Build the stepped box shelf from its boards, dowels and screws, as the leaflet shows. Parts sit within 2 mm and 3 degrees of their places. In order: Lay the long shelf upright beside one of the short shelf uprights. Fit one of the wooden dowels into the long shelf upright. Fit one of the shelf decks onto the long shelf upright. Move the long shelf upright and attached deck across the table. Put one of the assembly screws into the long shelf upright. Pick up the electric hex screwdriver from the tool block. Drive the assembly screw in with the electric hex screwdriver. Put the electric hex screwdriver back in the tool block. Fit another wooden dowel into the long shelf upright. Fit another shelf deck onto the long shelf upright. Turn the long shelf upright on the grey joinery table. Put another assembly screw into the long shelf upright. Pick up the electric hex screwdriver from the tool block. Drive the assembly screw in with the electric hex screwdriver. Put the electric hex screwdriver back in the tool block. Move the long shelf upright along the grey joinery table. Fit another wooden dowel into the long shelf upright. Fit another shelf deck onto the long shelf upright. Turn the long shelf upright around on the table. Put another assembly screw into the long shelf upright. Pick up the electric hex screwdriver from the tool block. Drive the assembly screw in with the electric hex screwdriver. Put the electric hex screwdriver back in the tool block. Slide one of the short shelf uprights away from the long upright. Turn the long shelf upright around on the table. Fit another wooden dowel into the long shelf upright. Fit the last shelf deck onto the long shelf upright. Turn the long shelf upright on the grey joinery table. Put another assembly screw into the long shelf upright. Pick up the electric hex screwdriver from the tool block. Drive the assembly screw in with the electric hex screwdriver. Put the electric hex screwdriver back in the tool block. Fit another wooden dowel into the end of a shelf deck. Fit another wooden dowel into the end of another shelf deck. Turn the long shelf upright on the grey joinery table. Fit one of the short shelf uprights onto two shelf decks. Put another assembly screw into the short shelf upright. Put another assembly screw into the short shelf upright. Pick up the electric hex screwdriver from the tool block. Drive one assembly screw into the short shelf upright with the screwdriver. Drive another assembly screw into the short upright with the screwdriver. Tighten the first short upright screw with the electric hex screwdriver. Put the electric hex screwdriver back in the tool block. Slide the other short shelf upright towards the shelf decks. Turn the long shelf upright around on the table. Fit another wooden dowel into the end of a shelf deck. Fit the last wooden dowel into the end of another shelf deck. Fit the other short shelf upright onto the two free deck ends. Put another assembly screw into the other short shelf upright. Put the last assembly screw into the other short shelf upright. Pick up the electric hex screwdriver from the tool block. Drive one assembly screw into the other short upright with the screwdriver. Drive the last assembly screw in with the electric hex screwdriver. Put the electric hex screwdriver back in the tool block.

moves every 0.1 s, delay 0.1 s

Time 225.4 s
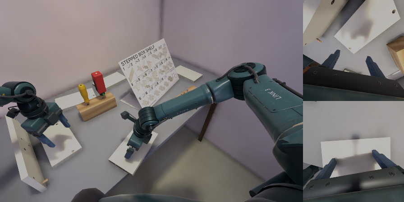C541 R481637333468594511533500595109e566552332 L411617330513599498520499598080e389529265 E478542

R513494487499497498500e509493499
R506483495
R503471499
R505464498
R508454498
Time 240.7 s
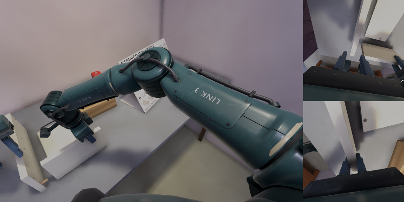C541 R440620329513598513430500571018e503538317 L397601298516597484572500570040e373524237 E478542

R500504499
hold
hold
R500501499
R500500499500501500516
hold
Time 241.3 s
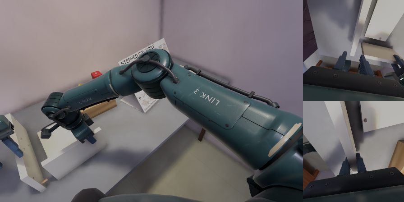C541 R440621329513598513430500571019e503538317 L397601298516597484572500570040e373524237 E478542

R500499500
hold
hold
hold
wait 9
R503505503492499508500
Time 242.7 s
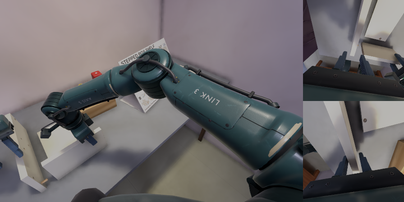C541 R440620329513598513431500572034e503538317 L397601298516597484572500570040e373524237 E478542

R507510506485499516500
R510512508482500519500
R508511507481500520500
R507509507482500519500
R507507507485500516500
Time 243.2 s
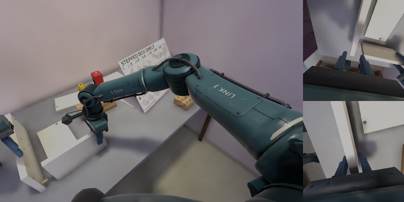C541 R444625333484597484430500571034e520544327 L397601298516597484572500570040e373524237 E478542

R504504504492500509500
R501502501
hold
hold
R501500500500500500466
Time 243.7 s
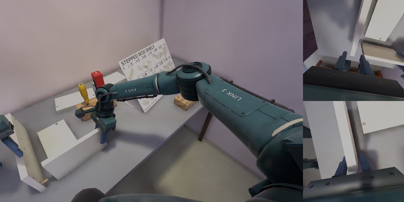C541 R445627334473593475430499571034e529551330 L397601298516597484572500570040e373524237 E478542

hold
hold
hold
hold
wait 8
R497500497 L501513499
